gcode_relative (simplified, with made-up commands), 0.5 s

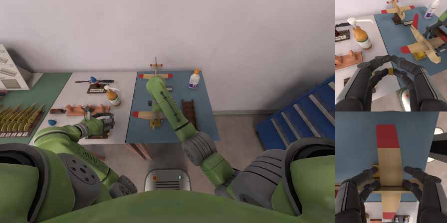R 462 44 100, 0 2 -100, -100 -3 0, 57, tips 19 -37 146, 18 37 146, -18 37 146, -18 -37 147. L 392 291 191, 69 -26 -67, -35 -94 0, 0, tips 18 6 146, 18 -7 146, -18 -12 147, -18 11 147. Base. Camera 101 0 715, 53 -1 -85, -2 -100 0

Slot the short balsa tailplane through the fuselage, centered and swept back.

T1 G91 G1 X-12.1 Y-32.3 Z29.4 A-0.5 B0.0 C-0.5 S61.4
T1 M100 (thumb) -1.0 -1.6 0.0
T1 M100 (index) 0.0 1.9 -0.1
T1 M100 (middle) 0.0 1.3 0.0
T1 M100 (ring) 0.0 -1.1 0.0
T2 G91 G1 X0.1 Y0.3 Z-0.1 A-0.2 B-0.1 C0.0 S0.3
